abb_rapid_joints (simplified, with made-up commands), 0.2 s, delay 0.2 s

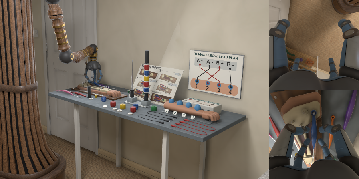R joints 35 8 -35 91 5 -98 72, 591 -275 84, 0 0 -100, 32 -95 0, 51, tips 0 -35 179, 35 0 179, 0 35 178, -35 0 179. L joints -67 -29 87 111 35 -102 42, 463 520 199, 9 -7 -99, -64 -77 -1, 195, tips 0 110 179, 110 0 179, 0 -110 179, -110 0 179. Torso joints 591. Base. Camera -1962 -1677 706, 90 36 -23, 37 -93 1
T_ROB_R: MoveAbsJ [35.0,8.1,-35.2,91.4,4.6,-97.8,72.2], v10, fine, tool0;
T_ROB_R: g_MoveTo 50.6;
T_ROB_R: Set_thumb [0.0,-35.1,178.5];
T_ROB_R: Set_index [35.0,0.2,178.7];
T_ROB_R: Set_middle [0.1,35.1,178.4];
T_ROB_R: Set_ring [-34.7,-0.4,178.7];
T_ROB_L: MoveAbsJ [-67.5,-28.5,86.7,111.2,34.6,-102.1,41.8], v10, fine, tool0;
T_ROB_L: g_MoveTo 195.4;
T_ROB_L: Set_thumb [0.0,109.8,178.8];
T_ROB_L: Set_index [109.9,0.0,178.8];
T_ROB_L: Set_middle [0.0,-109.8,178.8];
T_ROB_L: Set_ring [-109.9,0.0,178.8];
Set_torso [591.4];
Set_base [0.0,0.0,0.0];

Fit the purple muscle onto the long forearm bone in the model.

T_ROB_R: MoveAbsJ [31.8,15.0,-34.5,88.7,8.7,-100.7,74.2], v200, fine, tool0;
T_ROB_R: g_MoveTo 51.0;
T_ROB_R: Set_thumb [0.0,-35.2,178.5];
T_ROB_R: Set_index [34.9,0.3,178.8];
T_ROB_R: Set_middle [-0.4,36.0,178.4];
T_ROB_R: Set_ring [-35.1,-0.4,178.9];
T_ROB_L: MoveAbsJ [-67.6,-28.5,86.8,111.1,34.6,-102.1,41.9], v10, fine, tool0;
